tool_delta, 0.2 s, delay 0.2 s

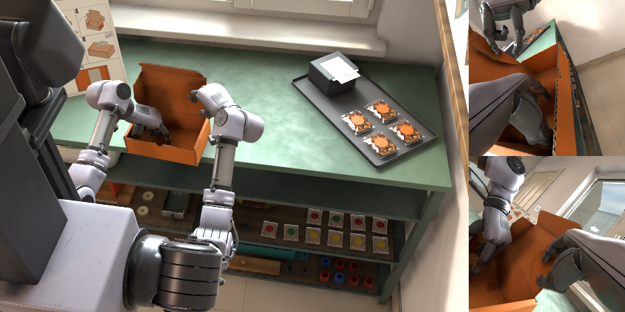R -120 939 1005, -37 73 57, -47 -68 56, 15, tips 15 25 125, 22 67 125, 5 43 74, -11 40 66, -27 38 60. L -262 1049 961, 1 100 -3, -97 0 -22, 45, tips 15 -5 124, 24 -87 125, 5 -43 73, -11 -40 65, -27 -37 59. Base. Camera 1866, -1 76 65, 100 2 0

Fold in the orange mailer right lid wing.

R484505518500500500502t500500500i500503501m500500500r500500500l500499500 L510506528500502501497t500498501i500501500m500500500r500500500l500500500 B500500500
